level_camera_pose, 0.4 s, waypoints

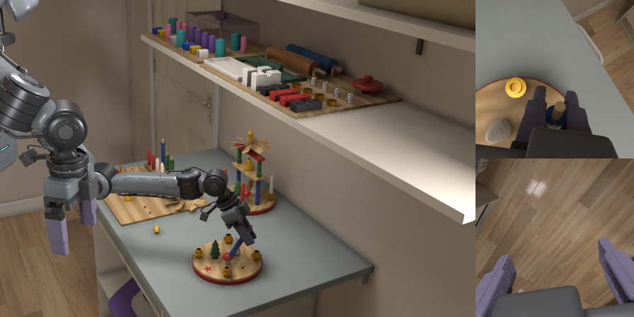R -275 539 853, 0 100 0, -23 0 -97, 94. L 72 909 1435, 53 84 -13, -20 -3 -98, 21. Base. Camera 1043, 2 41 91, 100 -4 0
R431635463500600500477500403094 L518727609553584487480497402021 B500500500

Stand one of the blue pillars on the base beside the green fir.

L517727609551585487480497402013
